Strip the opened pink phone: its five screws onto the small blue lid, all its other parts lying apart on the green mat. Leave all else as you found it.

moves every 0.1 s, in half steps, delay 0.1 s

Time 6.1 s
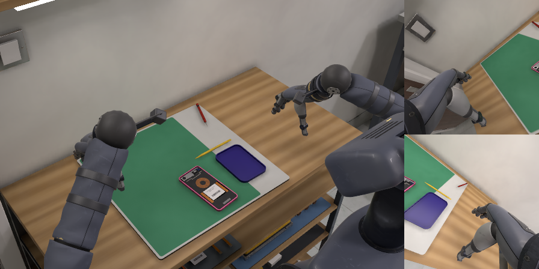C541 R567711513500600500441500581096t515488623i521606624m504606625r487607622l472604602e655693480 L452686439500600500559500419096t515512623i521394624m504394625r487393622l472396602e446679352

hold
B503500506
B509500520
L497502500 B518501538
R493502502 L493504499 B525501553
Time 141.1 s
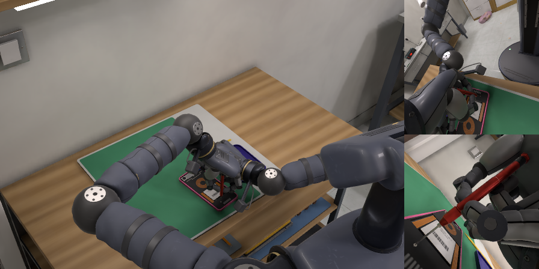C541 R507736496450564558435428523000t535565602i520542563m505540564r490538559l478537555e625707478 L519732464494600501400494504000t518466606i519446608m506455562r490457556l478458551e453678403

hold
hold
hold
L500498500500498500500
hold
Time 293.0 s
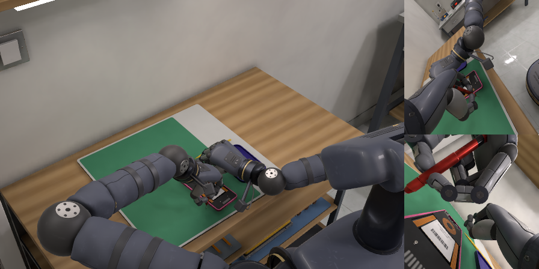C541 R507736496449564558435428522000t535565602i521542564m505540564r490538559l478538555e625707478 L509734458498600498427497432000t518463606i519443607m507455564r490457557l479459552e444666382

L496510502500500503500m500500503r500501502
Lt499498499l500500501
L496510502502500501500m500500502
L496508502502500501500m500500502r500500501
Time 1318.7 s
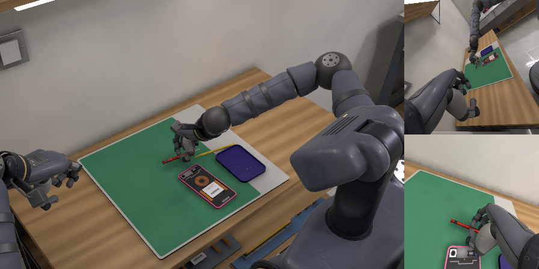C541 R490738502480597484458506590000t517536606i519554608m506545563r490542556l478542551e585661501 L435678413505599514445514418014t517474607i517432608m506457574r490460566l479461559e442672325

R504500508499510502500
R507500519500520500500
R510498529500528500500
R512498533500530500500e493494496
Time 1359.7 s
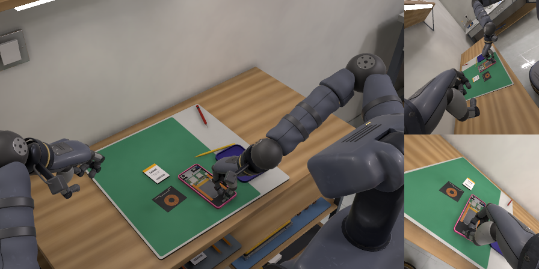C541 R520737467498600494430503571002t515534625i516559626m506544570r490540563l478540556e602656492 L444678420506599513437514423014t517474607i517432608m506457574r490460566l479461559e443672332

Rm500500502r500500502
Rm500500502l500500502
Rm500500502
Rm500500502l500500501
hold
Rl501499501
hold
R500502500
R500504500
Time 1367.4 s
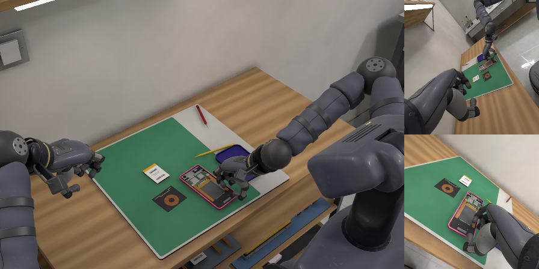C541 R524739470493599493431500572016t517525606i517568607m507544574r490540566l479539560e609660494 L444678420506599513437514423014t517474607i517432608m506457574r490460566l479461559e443672332

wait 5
R500506500
R497512500
R497514500
R500512500
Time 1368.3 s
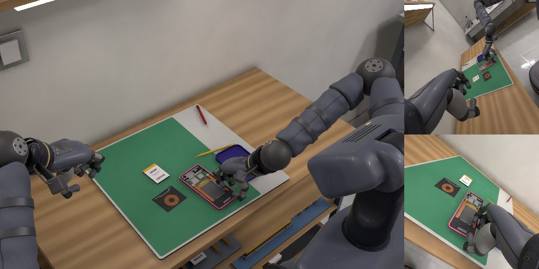C541 R524740470493599493430500572016t517525606i517569607m506544575r490540566l479539560e609661494 L444678420506599513437514423014t517474607i517432608m506457574r490460566l479461559e443672332

R501508498
R500504500
R500502500
R502502501
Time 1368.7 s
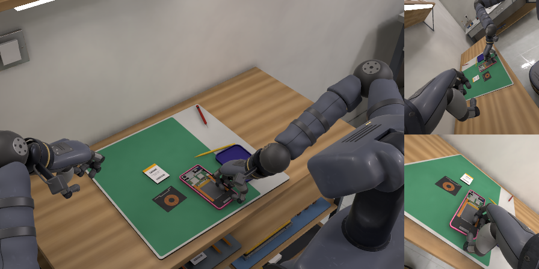C541 R524742470493599493430500572016t517525606i517569607m506544575r490540566l479539560e608662495 L444678420506599513437514423014t517474607i517432608m506457574r490460566l479461559e443672332

hold
hold
hold
R501502498
hold
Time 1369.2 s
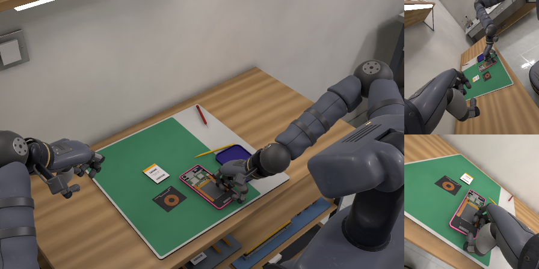C541 R524743470493599493430500572016t517525606i517569607m506544575r490540566l479539560e608662495 L444678420506599513437514423014t517474607i517432608m506457574r490460566l479461559e443672332

hold
hold
hold
Rt500500501
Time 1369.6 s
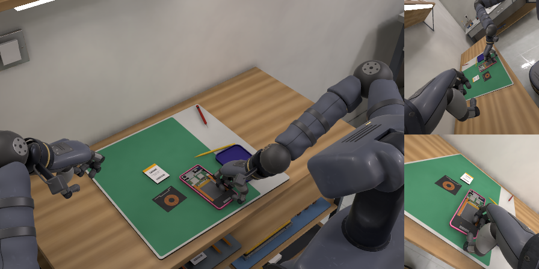C541 R524743470493599493430500572016t517525606i517569607m506544575r490540566l479539560e608662495 L444678420506599513437514423014t517474607i517432608m506457574r490460566l479461559e443672332

R500502500
hold
hold
hold
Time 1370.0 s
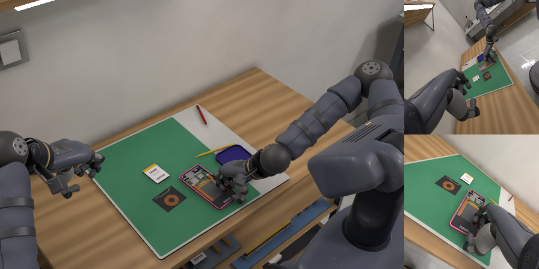C541 R524743470493599493430500572016t517525606i517569607m506544575r490540566l479539560e608662495 L444678420506599513437514423014t517474607i517432608m506457574r490460566l479461559e443672332

Rt500505500i500495500
hold
hold
Ri500495500
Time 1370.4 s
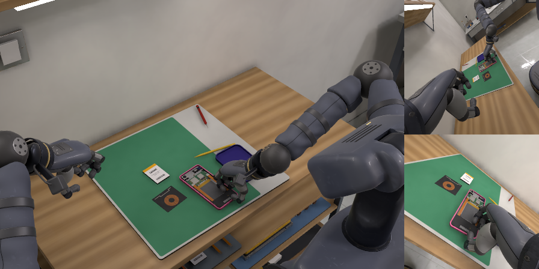C541 R524743470493599493430500572010t517529606i518565608m507544575r490540566l479539560e608662495 L444678420506599513437514423014t517474607i517432608m506457574r490460566l479461559e443672332

hold
Rt500502500i500495500
Rt500503501i500501500
hold
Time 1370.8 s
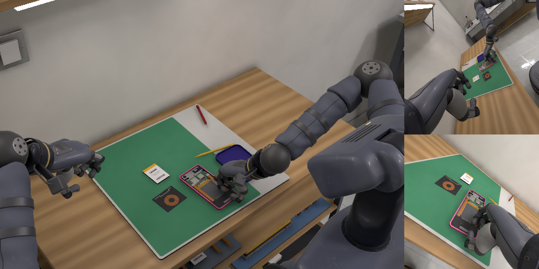C541 R524743470493599493431500572007t517531606i518562608m507544575r490540566l479539560e608662495 L444678420506599513437514423014t517474607i517432608m506457574r490460566l479461559e443672332

Rt500503500
Rt500503500
hold
Rt500502501
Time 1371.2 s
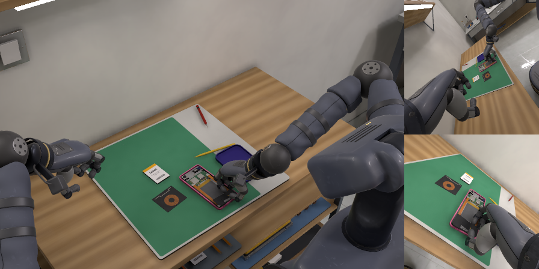C541 R524743470493599493430500572004t517535606i518563608m507544575r490540566l479539560e608662495 L444678420506599513437514423014t517474607i517432608m506457574r490460566l479461559e443672332

hold
hold
Rt500496500i500499499
Rt500499499i500496498m500500498r500500499l500500499
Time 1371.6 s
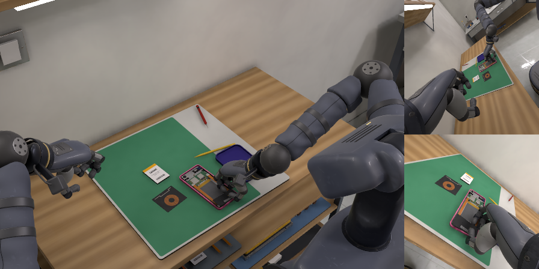C541 R524743470493599493430500572002t518537606i518564608m507544575r490540566l479539560e608662495 L444678420506599513437514423014t517474607i517432608m506457574r490460566l479461559e443672332

Rm500500497r500500497l500500497
Rm500500497
Ri500498499m500500497r500500497
Rm500500497r500500497l501501498
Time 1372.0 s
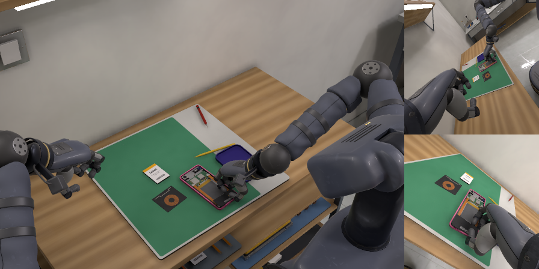C541 R524743470493599493431500572002t518536605i518562607m507544572r490540563l478539557e608663495 L444678420506599513437514423014t517474607i517432608m506457574r490460566l479461559e443672332

Rm500500497r500501498
hold
Rr500501499l500500499
hold
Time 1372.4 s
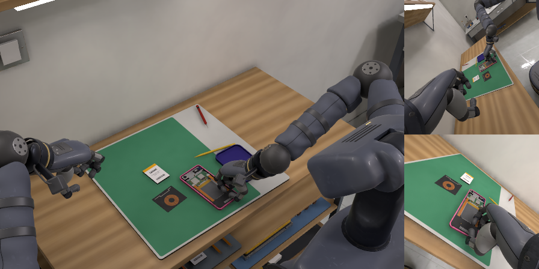C541 R524743470493599493431500572002t518536605i518561607m507544568r490541561l479540555e608663495 L444678420506599513437514423014t517474607i517432608m506457574r490460566l479461559e443672332

hold
R500500500505500504500t500499501
R501500498508500506500t500498501i500499500m500500503r500500502l500500502
R501500498509500508500t500496502i500501501m500500505r500498503l500499504
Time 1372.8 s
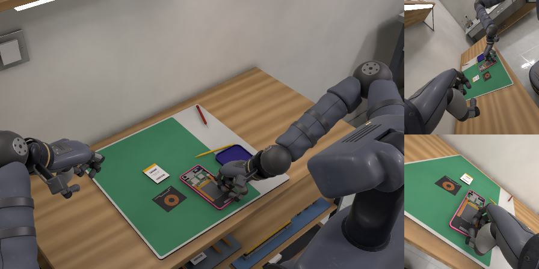C541 R524743470491599495431498572002t518536605i518561607m507544568r490541561l479540555e608663495 L444678420506599513437514423014t517474607i517432608m506457574r490460566l479461559e443672332

R500502500508502509500m500500506r500498504
R499502502t500495502i500501500m500500502r500499503
R497502503502500501500m500500502l500500502
R496502505t500496502
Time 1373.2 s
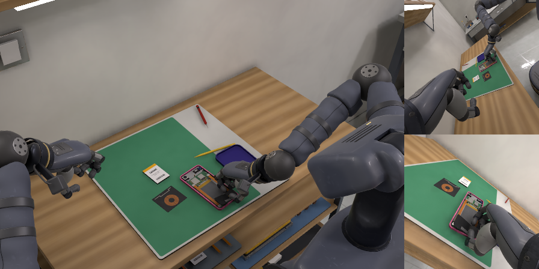C541 R524743470486599499431491572005t518533606i518562608m507543574r490539565l478539559e608665495 L444678420506599513437514423014t517474607i517432608m506457574r490460566l479461559e443672332

R495502506r500501501
R495504506
R495504506e496496499
R495504506e497496500
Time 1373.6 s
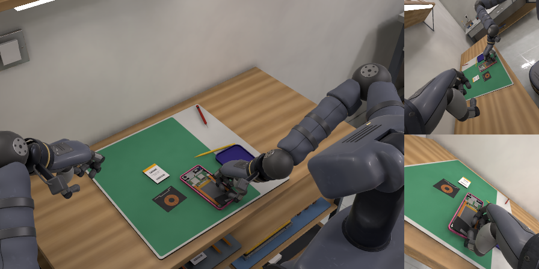C541 R523743471487599500431491572008t518530606i518563608m507543575r490540566l478539560e608665495 L444678420506599513437514423014t517474607i517432608m506457574r490460566l479461559e443672332

R496504507t499499501e496500499
R498506506
hold
hold
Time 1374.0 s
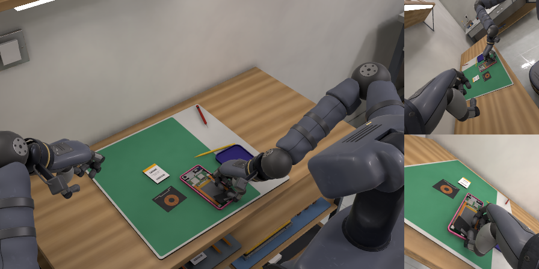C541 R522743472487599500431491572008t518530606i518563608m507543575r490540566l478539560e607664495 L444678420506599513437514423014t517474607i517432608m506457574r490460566l479461559e443672332

Rt499500502
R499504504t498500502
hold
Rt498501501
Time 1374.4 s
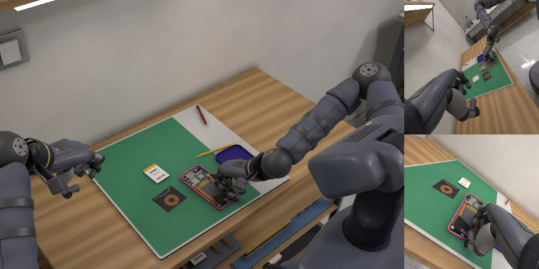C541 R522742472487599500431491572008t518530607i518563608m507543575r490540566l478539560e607664495 L444678420506599513437514423014t517474607i517432608m506457574r490460566l479461559e443672332

hold
R499504504
hold
Rt499501501
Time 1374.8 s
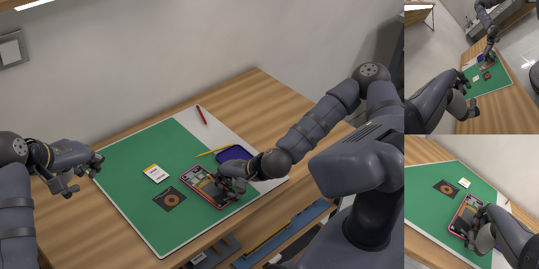C541 R522742472487599499431491572008t517530607i518563608m507543575r490540566l478539560e607664495 L444678420506599513437514423014t517474607i517432608m506457574r490460566l479461559e443672332

R499504507
Rt499502501
R498504506
R496504507
